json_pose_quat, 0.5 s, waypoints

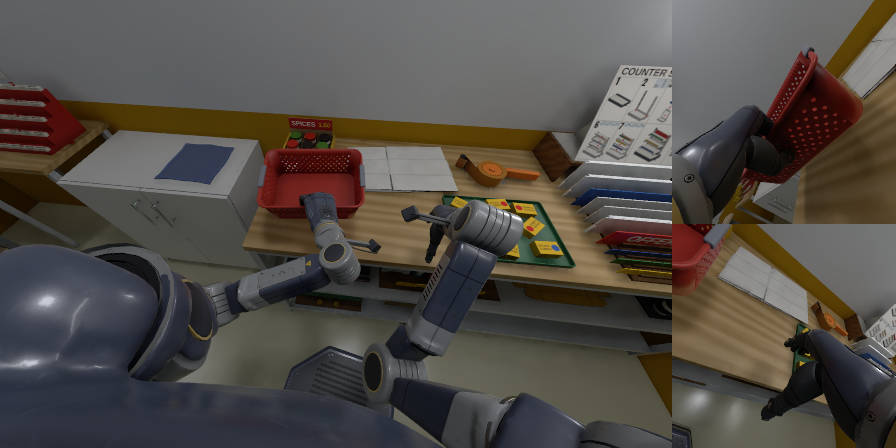R 459 -117 177, 0 0 -100, 100 0 0, 96, tips 15 -12 123, 21 106 124, 4 106 125, -13 107 122, -28 104 102. L 466 193 168, 39 54 -74, -79 -20 -57, 0, tips 15 -35 124, 20 -48 125, 4 -50 124, -13 -52 122, -28 -60 109. Base. Head 17 54. Camera 102 20 654, 56 17 -81, 30 -96 0
{"right": {"position": [0.459, -0.117, 0.177], "rotation": [0.001, -0.707, -0.707, 0.001], "gripper": 0.096, "thumb": [0.015, -0.012, 0.123], "index": [0.021, 0.106, 0.124], "middle": [0.004, 0.106, 0.125], "ring": [-0.013, 0.107, 0.122], "little": [-0.028, 0.104, 0.102]}, "left": {"position": [0.466, 0.193, 0.168], "rotation": [0.359, -0.776, 0.519, -0.014], "gripper": 0.000, "thumb": [0.015, -0.035, 0.124], "index": [0.020, -0.048, 0.125], "middle": [0.004, -0.050, 0.124], "ring": [-0.013, -0.052, 0.122], "little": [-0.028, -0.060, 0.109]}, "base": [0.000, 0.000, 0.000], "head": [0.300, 0.945]}

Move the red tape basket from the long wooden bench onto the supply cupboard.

{"right": {"rotation": [0.000, -0.707, -0.707, 0.001]}, "left": {"rotation": [0.358, -0.774, 0.523, -0.017], "thumb": [0.017, -0.052, 0.118], "index": [0.019, -0.037, 0.120], "middle": [0.005, -0.047, 0.122], "ring": [-0.012, -0.050, 0.121], "little": [-0.027, -0.061, 0.109]}, "base": [0.014, 0.121, 0.038]}
